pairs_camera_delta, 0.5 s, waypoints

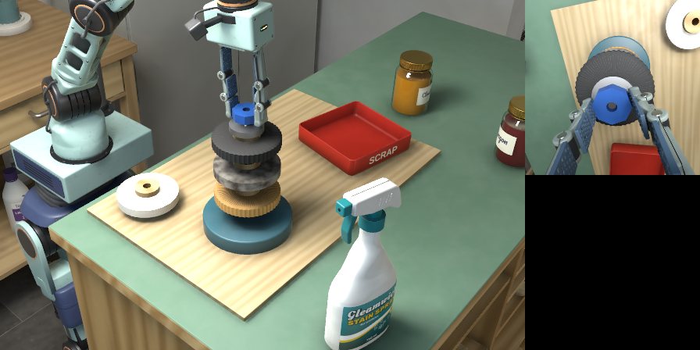R -28 -113 1119, 6 83 56, -81 -29 51, 47. Base. Camera 842, 0 -80 -59

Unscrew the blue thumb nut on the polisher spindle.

position x=+0 y=-2 z=-2 rotation rx=-4.4 ry=-51.2 rz=-34.5 grip=-3 | base forward=+0 left=+0 turn_left=+0.0
